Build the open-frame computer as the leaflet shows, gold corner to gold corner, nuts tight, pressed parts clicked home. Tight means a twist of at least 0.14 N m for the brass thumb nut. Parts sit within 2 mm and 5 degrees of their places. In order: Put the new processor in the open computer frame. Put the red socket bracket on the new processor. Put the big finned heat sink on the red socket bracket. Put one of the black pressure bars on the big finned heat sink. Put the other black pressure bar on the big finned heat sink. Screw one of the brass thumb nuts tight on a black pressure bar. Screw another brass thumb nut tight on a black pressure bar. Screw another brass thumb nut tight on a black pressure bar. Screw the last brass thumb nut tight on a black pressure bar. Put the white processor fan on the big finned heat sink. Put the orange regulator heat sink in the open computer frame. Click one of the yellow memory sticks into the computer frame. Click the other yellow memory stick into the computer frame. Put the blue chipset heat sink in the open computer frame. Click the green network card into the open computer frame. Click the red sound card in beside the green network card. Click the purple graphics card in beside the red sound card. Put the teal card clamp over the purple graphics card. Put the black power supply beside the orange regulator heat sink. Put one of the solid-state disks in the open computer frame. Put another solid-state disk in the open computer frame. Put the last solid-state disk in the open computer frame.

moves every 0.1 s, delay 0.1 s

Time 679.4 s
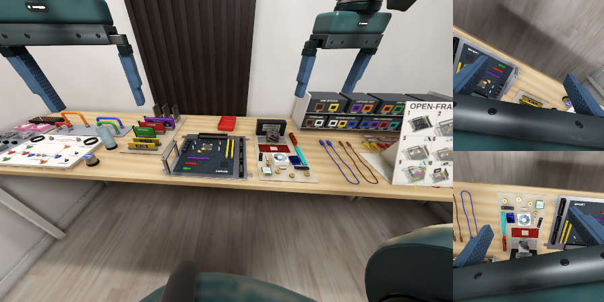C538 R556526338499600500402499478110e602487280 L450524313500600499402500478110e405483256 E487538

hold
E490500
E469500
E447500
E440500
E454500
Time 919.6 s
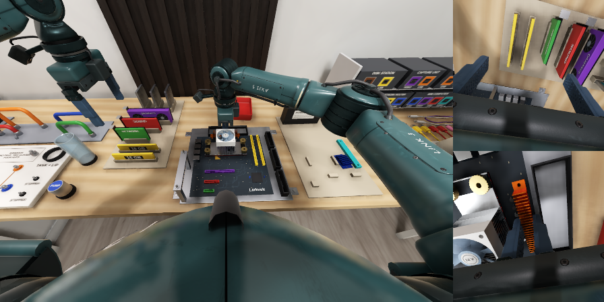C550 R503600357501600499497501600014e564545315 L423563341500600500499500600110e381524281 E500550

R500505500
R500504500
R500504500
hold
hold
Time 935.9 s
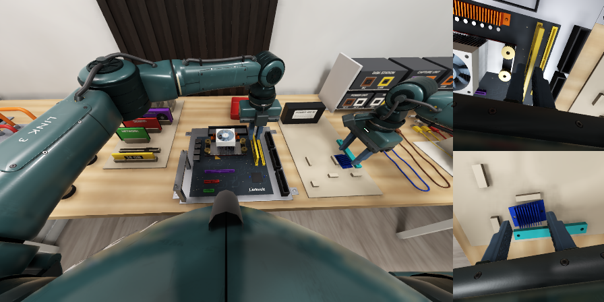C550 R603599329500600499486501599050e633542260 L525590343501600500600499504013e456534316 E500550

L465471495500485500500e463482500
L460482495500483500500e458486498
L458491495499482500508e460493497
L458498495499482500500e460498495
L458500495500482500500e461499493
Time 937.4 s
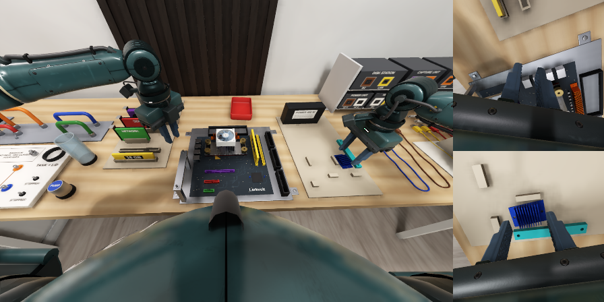C550 R603599329500600499486501599050e633542260 L459585335501600501550499587021e395530298 E500550

L458509495499483500500
L458509495500482500500
L459509494500482500500
L460509495500483501500
L465509496500485501500
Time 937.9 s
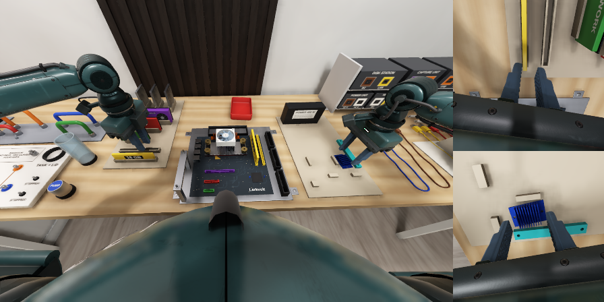C550 R603599329500600499486501599050e633542260 L436590332501600500518499598021e381533283 E500550

L471507496500487500500
L479505497500491500500
L486503498500494500500
L493501500
L498500500
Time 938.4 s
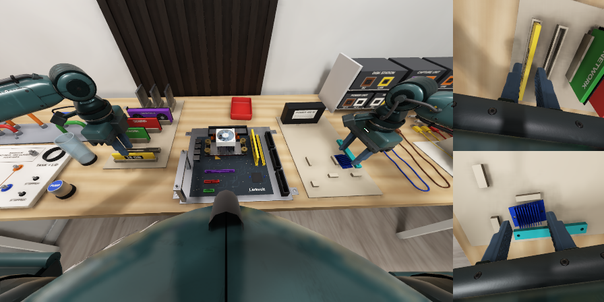C550 R603599329500600499486501599050e633542260 L423593330501600501499499600021e375535273 E500550

hold
hold
L500505500e501498501
L500510500500500501500e501499502
L500513501e501501502
L500515500
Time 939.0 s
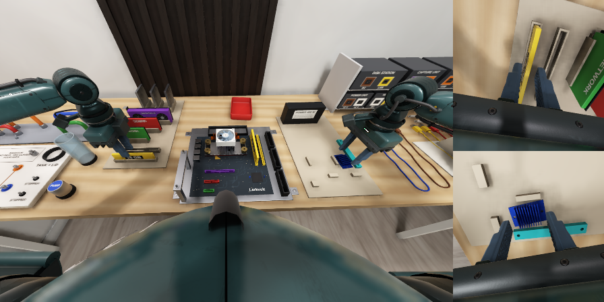C550 R603599329500600499486501599050e633542260 L423596330500600501499499600021e375535273 E500550

L500513500
L500511500
L500507500
hold
hold
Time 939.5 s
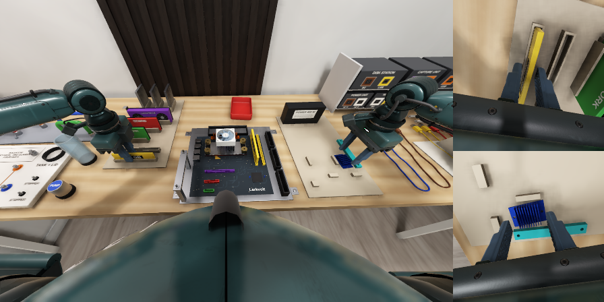C550 R603599329500600499486501599050e633542260 L423601330500600500499500600021e375537274 E500550

L500500500500500500479
hold
hold
hold
hold
hold
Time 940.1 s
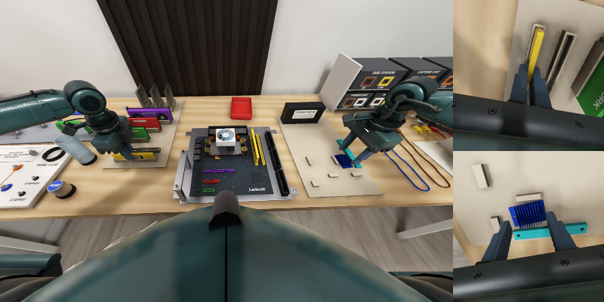C550 R603599329500600499486501599050e633542260 L423601330500600500499500600006e375537274 E500550

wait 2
L500491501
L502481501
L510473502501504500500
L519469502500508500500
L531469504499512500500
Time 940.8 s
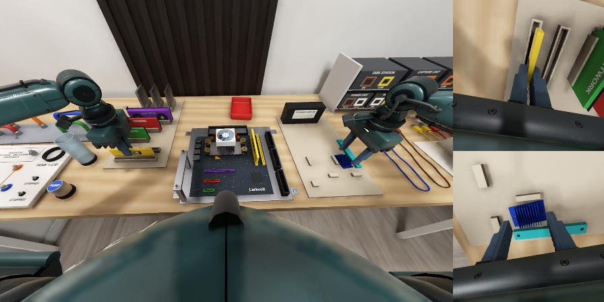C550 R603599329500600499486501599050e634542260 L425594331500600501501499600006e376535274 E500550

L539472505499516500500
L543476505500518500500e521486529
L543480505500518500500
L543484505500517500500
L543487505500517499500
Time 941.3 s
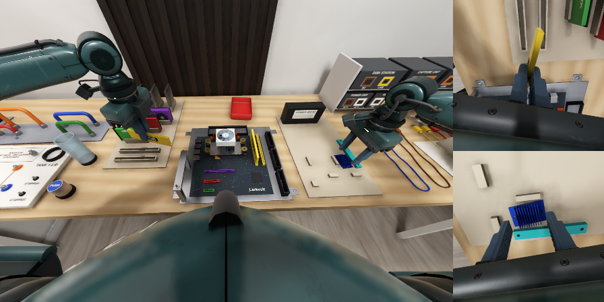C550 R603599329500600499486501599050e633542260 L445580333499600500531500595006e386528289 E500550

L542490505500517499500
L542493505500517500500e530492524
L543496505500518500500e532494523
L543497505500518499500e533496521
L542499505500517499500e534498519
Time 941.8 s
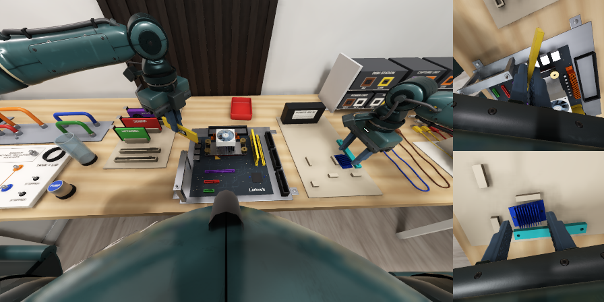C550 R603599329500600499486501599050e633542260 L469575336499600500560500580006e402525303 E500550

L542499506501517500500e537498518
L543499505501517500500e537499516
L543499505500517499500e539499514
L542500505500518499500
L542500505500518500500
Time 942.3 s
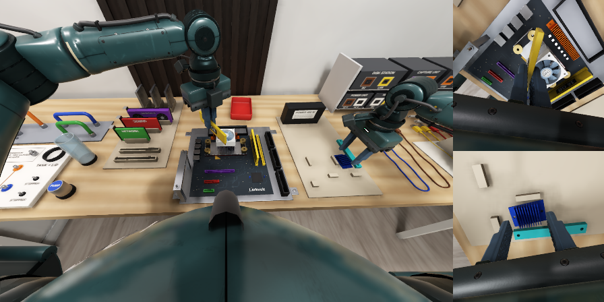C550 R603599329500600499486501599050e633542260 L493574339500600500583500555006e423524312 E500550

L542501505500517500500
L542504505501517500500
L542509505501517499500
L543515505500517499500e542506500
L541522506500517500500
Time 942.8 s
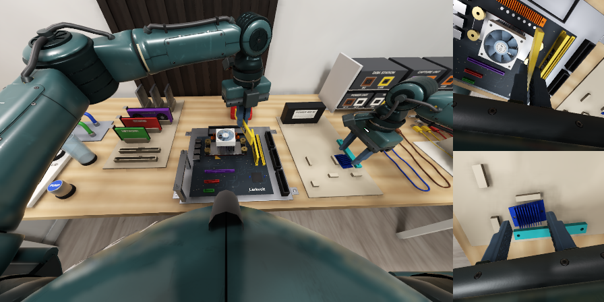C550 R603599329500600499486501599050e633542260 L516576341500600500597500525006e446526316 E500550

L537527505501516500500
L525531503501510499500
L511531502501504499500
L502525501
L500517500500500500500
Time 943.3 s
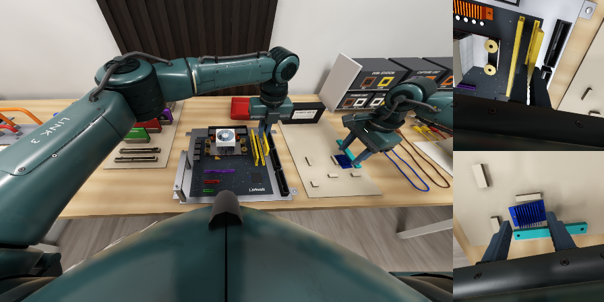C550 R603599329500600499486501599050e633542260 L533591343500600500600500502006e463534314 E500550

L500509500
hold
hold
hold
L499502500
L499504501
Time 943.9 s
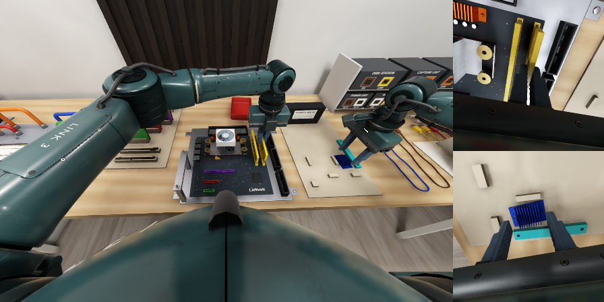C550 R603599329500600499486501599050e633542260 L533596343501600500600499502006e464537314 E500550

L500505501
L500506500
L500505500
L500504500
L500503500
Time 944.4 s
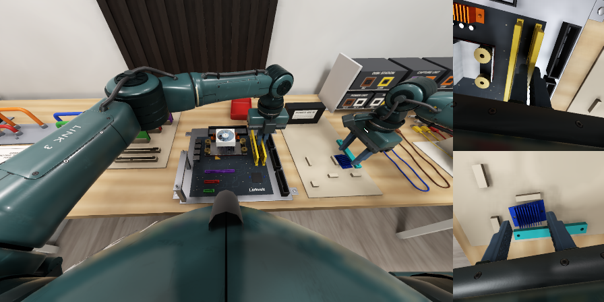C550 R603599329500600499486501599050e633542260 L533599343501600500600499502006e464539314 E500550

hold
hold
L500506500
L500510500
L500515500
L500518500e502507500
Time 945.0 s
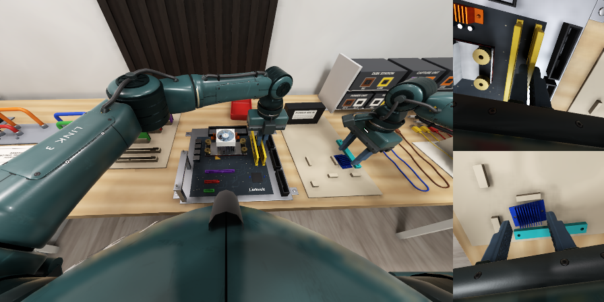C550 R603599329500600499486501599050e634542261 L533600344501600500600499502006e464539314 E500550

Re500499501 L500519500e502506500
L500517500
L500512500
L500506500
L500502500
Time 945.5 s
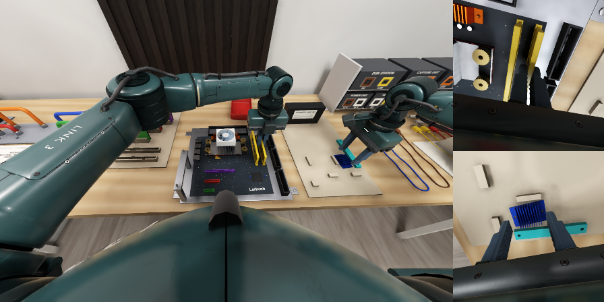C550 R603599329500600500486501599050e634541261 L533599344501600500600499502006e464538315 E500550

L500499500
L500498500
hold
hold
R500505500 L500499500
R500510500 L500500500500500500510
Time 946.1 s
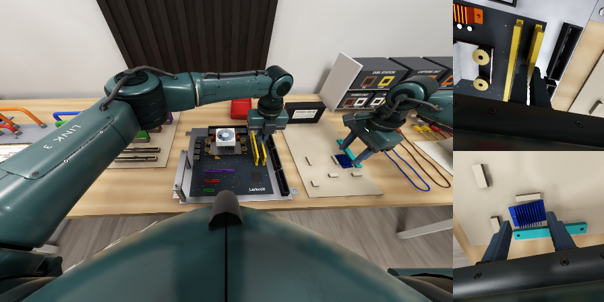C550 R603599329500600499486501599050e633541260 L533599343500600500600499502006e464538314 E500550

R499512499499499500500 L500500500500500500507
R499511500 L500498500
R500508500500500500500 L500491500
R500504500500500500460 L499482500
R500501500500500500460 L493473500500497500500
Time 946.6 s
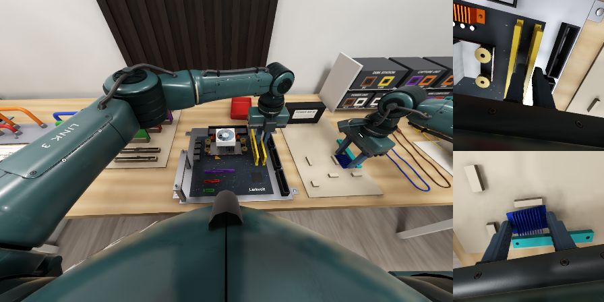C550 R603604328500600498485502599050e633542261 L533596343500600500600500502013e464537314 E500550

R500500500500500500460 L484468501500494500500e484481503
R500500500500500500463 L471469502500489500500e471480504
L461474503500484500500e460483503
L456481504499483500500
L455487504499483500510
